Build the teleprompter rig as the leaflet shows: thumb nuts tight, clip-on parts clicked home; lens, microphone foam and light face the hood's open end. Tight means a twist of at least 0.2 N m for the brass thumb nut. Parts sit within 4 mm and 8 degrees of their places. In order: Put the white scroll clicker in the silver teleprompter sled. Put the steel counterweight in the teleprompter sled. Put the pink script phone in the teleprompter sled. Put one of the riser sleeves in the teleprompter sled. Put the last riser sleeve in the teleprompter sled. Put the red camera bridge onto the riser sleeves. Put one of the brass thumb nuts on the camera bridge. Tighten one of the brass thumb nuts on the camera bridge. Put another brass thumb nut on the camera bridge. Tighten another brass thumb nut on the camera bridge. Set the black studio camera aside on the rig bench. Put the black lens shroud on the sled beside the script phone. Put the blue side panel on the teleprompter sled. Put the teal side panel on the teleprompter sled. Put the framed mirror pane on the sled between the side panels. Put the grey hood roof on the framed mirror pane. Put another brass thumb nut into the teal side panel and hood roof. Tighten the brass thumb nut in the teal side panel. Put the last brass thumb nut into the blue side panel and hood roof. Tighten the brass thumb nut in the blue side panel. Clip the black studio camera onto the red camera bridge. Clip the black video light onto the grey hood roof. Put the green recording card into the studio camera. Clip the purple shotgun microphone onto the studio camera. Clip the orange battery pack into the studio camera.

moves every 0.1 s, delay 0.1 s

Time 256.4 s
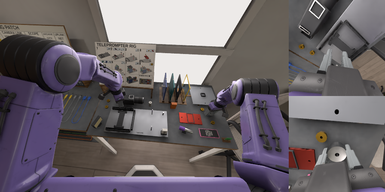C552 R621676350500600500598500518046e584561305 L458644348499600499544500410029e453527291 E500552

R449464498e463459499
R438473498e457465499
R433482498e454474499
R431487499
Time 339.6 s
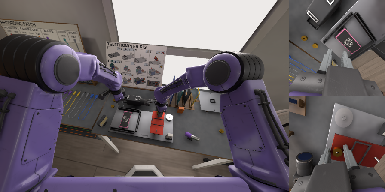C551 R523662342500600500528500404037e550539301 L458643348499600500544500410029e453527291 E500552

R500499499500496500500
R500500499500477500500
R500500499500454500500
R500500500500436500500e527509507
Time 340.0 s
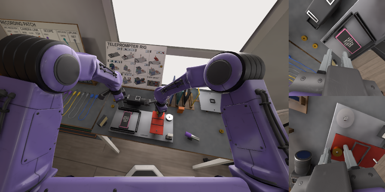C551 R523662342500600500539500408037e551539301 L458643348499600500544500410029e453527292 E500552

R500500500500428500500
R500500500500426500500
R500500500501426500500e531515506
R500500501501426500500
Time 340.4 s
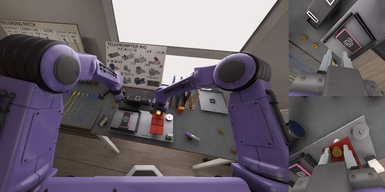C551 R523662342500600500593500463037e559541303 L458643348499600500544500410029e453527292 E500552

R500500500501426500500
R500500500500426499500e529520504
R500500500500426499500
R500500500500426500500
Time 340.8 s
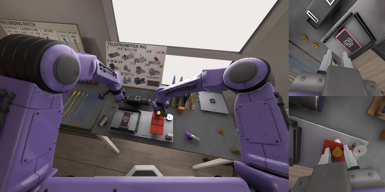C551 R523662341500600500590500544037e569546305 L458643348499600500544500410029e453527292 E500552

R501500501500426500500
R501500500500426500500e523520500
R500500500501426500500
R500500500501426500500
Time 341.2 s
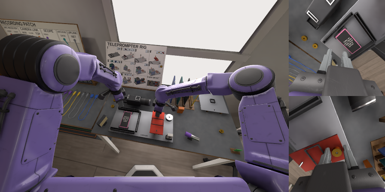C551 R523662342500600500528500596037e577553306 L458643348499600500544500410029e453527292 E500552

R500500500501426500500e516518499
R500500500500426499500
R500500500500426499500e513520499
R500500500500425500500
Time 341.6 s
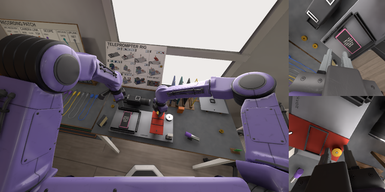C551 R523662342500600500448500586037e582559306 L458643348499600500544500410029e453527292 E500552

R501500500500425500500
R501500500501425500500e510515498
R501500500501429500500
R500500499500449500500
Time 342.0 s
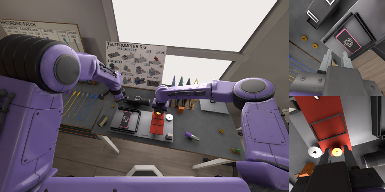C551 R523662342500600500402500519037e586564305 L458643348499600500544500410029e453527292 E500552

R499500500500472500500
R500500500500489500500
R500500500500497500463
R500500500
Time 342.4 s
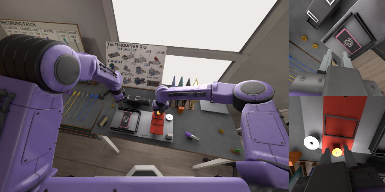C551 R523662342500600500401500484037e587567305 L458643348499600500544500410029e453527292 E500552

hold
hold
R500500500500504500500e500501500
R500500500500523500500e499497500
R500500500500546500500e496493501
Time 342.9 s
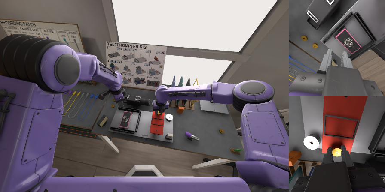C551 R523662342500600500401500484025e587567305 L458643348499600500544500410029e453527292 E500552

R500500500500564500500
R500500500500572500500e491486502
R500500500500574500500
R500500500500574500500e491485501
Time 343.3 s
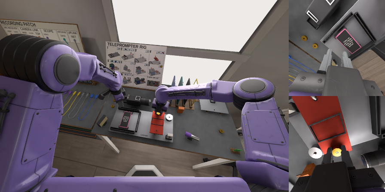C551 R523662342500600500409500542025e585564305 L458643348499600500544500410029e453527292 E500552

R500500500500574500500
R499500500500574500500
R499500500500575501500e486483501
R499500500500575501500
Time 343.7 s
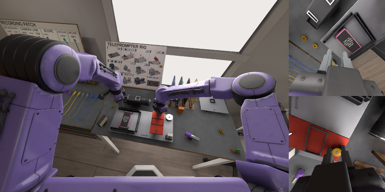C551 R523662342500600500469500595025e581558306 L458643348499600500544500410029e453527292 E500552

R499500500500575500500
R499500501500574500500e481480499
R499500501500574500500
R499500501500574500500
